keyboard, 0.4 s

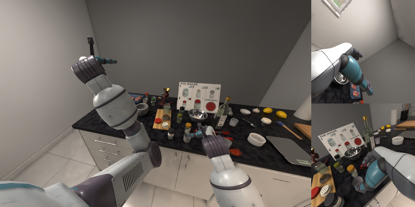R 268 518 494, -35 68 65, 88 0 47, 83, tips 21 6 154, 30 110 154, 6 110 154. L -301 99 626, 22 11 97, 97 -5 -22, 119, tips 21 14 152, 30 -130 154, 6 -130 154. Base. Camera 1555, 0 51 86, 100 0 0

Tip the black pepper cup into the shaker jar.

R> a18 f35 w9 x1
